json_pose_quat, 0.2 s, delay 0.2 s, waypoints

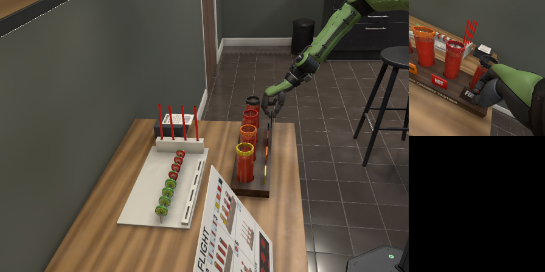R 356 -522 923, 19 18 -97, 86 -50 7, 0, tips 16 42 124, 22 57 123, 4 56 125, -10 40 66. Base. Camera 1022 538 1644, -29 -79 -55, -92 38 -6
{"arm": {"position": [0.356, -0.522, 0.923], "rotation": [0.030, -0.857, -0.500, -0.126], "gripper": 0.000, "thumb": [0.016, 0.042, 0.124], "index": [0.022, 0.057, 0.123], "middle": [0.004, 0.056, 0.125], "ring": [-0.010, 0.040, 0.066]}, "base": [0.000, 0.000, 0.000]}

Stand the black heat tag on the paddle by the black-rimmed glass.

{"arm": {"position": [0.361, -0.533, 0.911], "rotation": [-0.002, -0.853, -0.503, -0.141], "gripper": 0.001, "thumb": [0.018, 0.057, 0.118], "index": [0.021, 0.050, 0.120], "middle": [0.005, 0.050, 0.123]}}
